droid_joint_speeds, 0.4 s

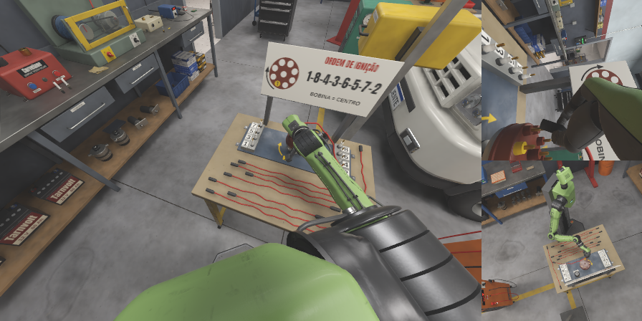R joints -1 40 118 -58 -2, 527 -403 190, 36 -61 -70, 93 26 25, 2, tips 16 35 124, 16 59 125, 7 44 63, -10 43 56. Torso joints 775. Base. Head -18 56. Camera 117 -22 698, 53 -17 -83, -31 -95 0

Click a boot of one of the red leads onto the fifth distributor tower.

[0.24, 0.11, -0.47, 0.17, -0.74, 1.00, 0.000, 0.000, 0.000, 0.000, 0.000, 0.000, 0.000, 0.000, 0.000, 0.000, 0.000, 0.000, 0.000, 0.000, 0.000, 0.000, 0.00, 0.00]
